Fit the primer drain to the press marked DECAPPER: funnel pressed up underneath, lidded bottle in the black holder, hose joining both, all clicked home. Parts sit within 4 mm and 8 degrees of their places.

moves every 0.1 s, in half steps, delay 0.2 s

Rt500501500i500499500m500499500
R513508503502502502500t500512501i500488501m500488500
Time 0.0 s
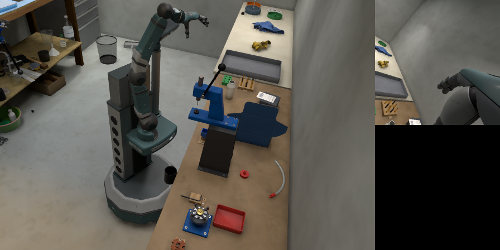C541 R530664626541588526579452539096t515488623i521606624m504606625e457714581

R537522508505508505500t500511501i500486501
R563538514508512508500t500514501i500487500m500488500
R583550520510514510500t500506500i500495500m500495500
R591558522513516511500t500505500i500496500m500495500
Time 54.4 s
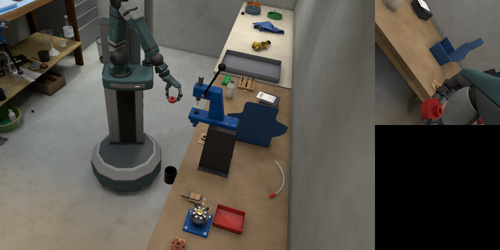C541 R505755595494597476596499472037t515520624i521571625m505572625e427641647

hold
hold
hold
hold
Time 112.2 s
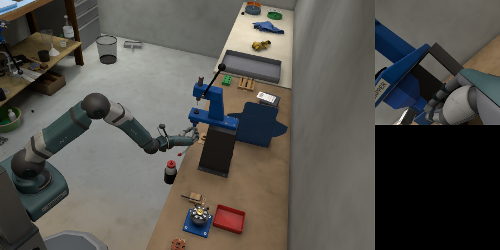C541 R532746520547502588587511453006t514536625i521555626m504558626e433674465

hold
hold
hold
R500496500499500494500
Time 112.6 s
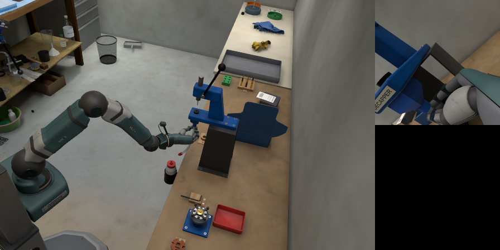C541 R532744520547503588587515453005t512537625i519555626m504558626e431672464

R500504500496500491500
R500506500
hold
hold
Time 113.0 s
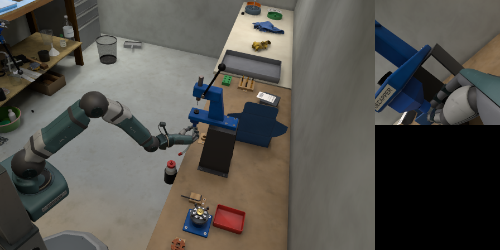C541 R532744520547502588587511453005t512536625i519555626m504558626e432673464

hold
Rt504522492i500487495m501493497
Rt503508496i501499498m500502498
Rt503491499i501512499m500511499
Rt502485499i501516499m500514499
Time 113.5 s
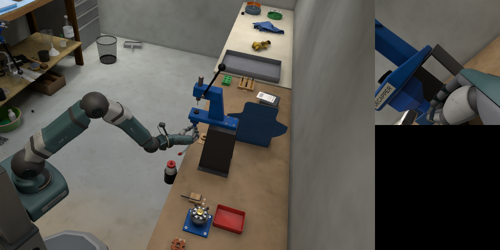C541 R532744520547502588587511453005t513536625i519555626m504558626e432673465

Rt501484500i501516500m500512501
Rt500490500i501508500
Rt500497500
hold
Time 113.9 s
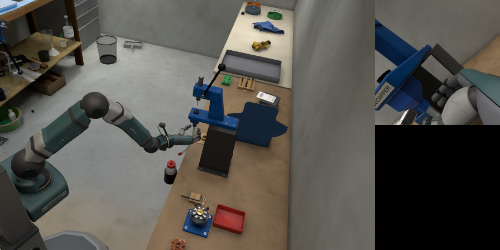C541 R532744520547502588587511453035t515522624i521572625m504572625e432674465

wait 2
R489498478500502498500
R476500456498504498500
R465506457487504495500
R465514473475500491500
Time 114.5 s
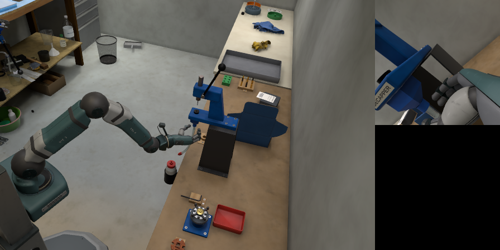C541 R531744518548502588587510452037t515521624i521572625m504573626e432673464

R471522490467498489500
R478524503465496490500
R480524511462494488500
R480524513462494488500
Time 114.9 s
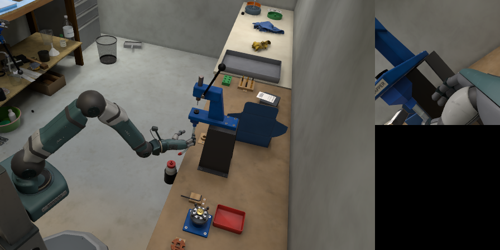C541 R524747512549513586587498451037t515521624i521572625m504573626e430670462

R480522513462492488500
R483520514464492488500
R483520516464492488500
R486522518464492488500
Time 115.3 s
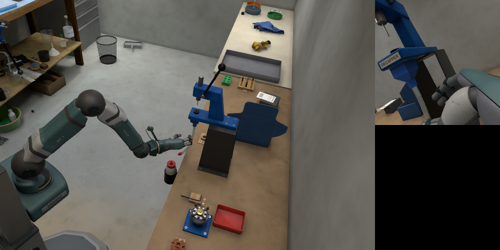C541 R520753513547532582588478458037t515521624i521572625m504573626e430670463

R486520520464490488500
R486520520464490488500
R488518521466490487500
R489518523466490487500
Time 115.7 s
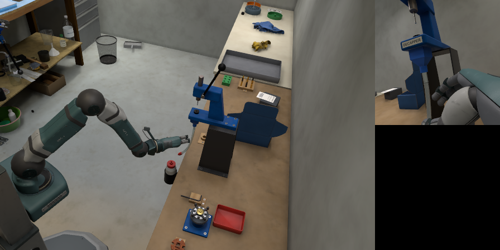C541 R517758517546548575587461472037t515521624i521572625m504573626e429670464

R491516525466488487500
R491516525466488485500
R491516525466488485500
R491518525466488485500
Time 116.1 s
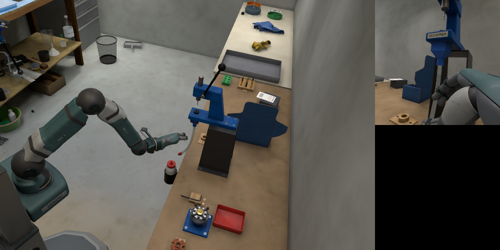C541 R515762521546561565584447490037t515521624i521572625m504573626e429671466

R493518524466488485500
R493518524466488485500
R491516525466488485500
R491516525468488485500
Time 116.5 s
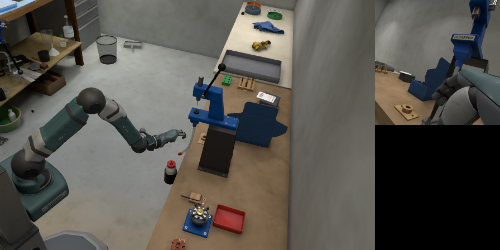C541 R513766525548571552578439511037t515521624i521572625m504573626e429672469

R493518524468486485500
R493520524468486485500
R493520522468486485500
R494520520467486483500
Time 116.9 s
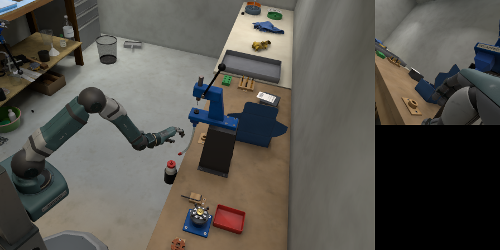C541 R512770529552576539569436534037t515521624i521572625m504573626e428673472

R494522518467486483500
R493524516469486482500
R494526512469488482500
R496526509469488482500
